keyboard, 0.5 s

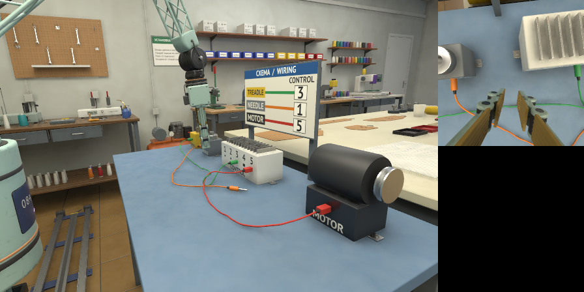R -71 232 1025, 9 100 4, 20 2 -98, 29. Camera 334, -1 24 97, 100 4 0

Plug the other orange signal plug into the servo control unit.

> d41 s115 e15
